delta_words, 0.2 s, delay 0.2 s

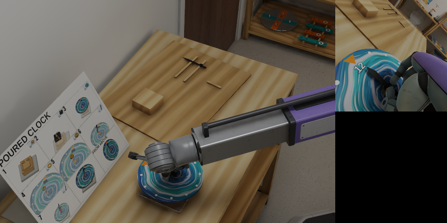R 16 1292 1046, 0 100 1, 41 -1 91, 0, tips 18 36 104, 19 58 104, 7 33 76, -8 30 69, -17 31 62. Base. Camera 1369, 0 70 71, 100 -1 0

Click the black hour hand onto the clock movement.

R right 1 down 10 near 1 ccw 1t500503497i501495497m500499498r500499497l501500499 B500500500
